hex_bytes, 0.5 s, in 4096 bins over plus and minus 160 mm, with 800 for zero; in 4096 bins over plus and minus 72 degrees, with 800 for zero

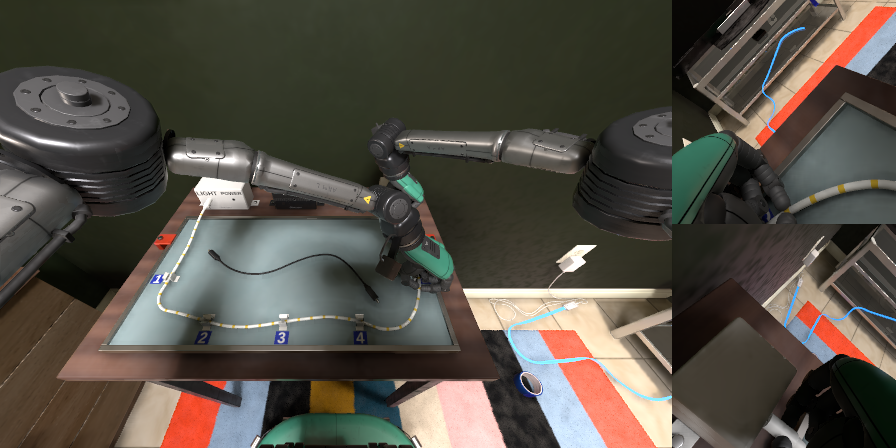R 158 416 449, -21 98 -2, 97 21 11, 0, tips 18 36 106, 19 57 107, 6 45 63, -10 43 56, -22 41 51. L 173 427 224, -1 100 -1, -96 -1 26, 0, tips 17 -36 108, 19 -53 109, 6 -43 74, -10 -40 66, -21 -40 59. Base. Head 0 35. Camera 429, 0 72 69, 100 0 0

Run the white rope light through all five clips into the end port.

800800800800800800FF18008008008008008008008008008008008008008008008418988277FC80269BFF381C72E77582B8B376E8018017D78018027E17FD8007D9800800800800800
